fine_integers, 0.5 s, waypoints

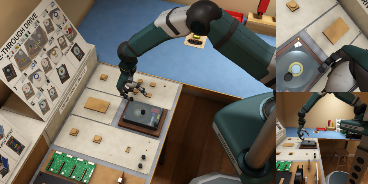R 438 362 86, -31 -51 -80, 42 68 -60, 49, tips 15 3 124, 15 92 125, 6 44 74. Base. Camera -339 606 1145, 59 -19 -79, -31 -95 0
43807,36202,8647,-7670,-27205,9107,4943,1497,337,12402,1514,9204,12546,620,4355,7430,0,0,0

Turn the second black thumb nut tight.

42756,38135,8645,-19567,-17064,5729,3409,1502,313,12402,1393,8354,12520,622,4371,7374,7,0,-4
